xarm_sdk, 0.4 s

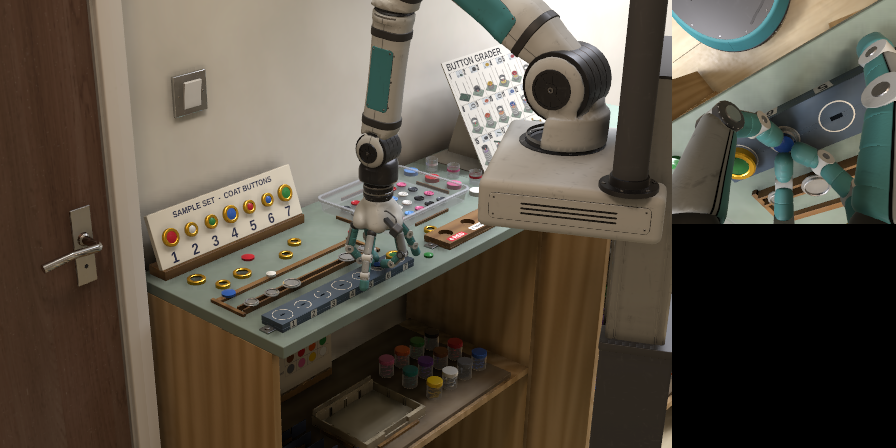R 418 -121 23, 0 0 -100, 95 -31 0, 14, tips 0 -15 133, 96 -31 141, 9 12 133, -9 13 133, -96 -31 142. Base. Camera -89 1738 955, 28 -87 -40, -95 -30 -1
arm.set_servo_cartesian([417.9, -121.1, 23.1, -179.9, 0.2, 72.0])
arm.set_gripper_position(77)
arm.move_thumb(0.0, -15.1, 133.0)
arm.move_index(95.8, -31.4, 141.1)
arm.move_middle(8.8, 11.9, 133.0)
arm.move_ring(-9.2, 12.5, 133.0)
arm.move_little(-95.7, -31.0, 142.0)
base.move(0.0, 0.0, 0.0)

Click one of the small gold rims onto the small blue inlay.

arm.set_servo_cartesian([429.7, -126.6, 34.4, -179.9, 0.2, 72.0])
arm.set_gripper_position(106)
arm.move_thumb(0.0, -18.7, 132.9)
arm.move_index(105.8, -34.4, 134.6)
arm.move_middle(11.0, 15.0, 132.8)
arm.move_ring(-11.5, 15.1, 132.9)
arm.move_little(-105.7, -34.5, 135.5)
base.move(0.1, -0.1, 0.0)
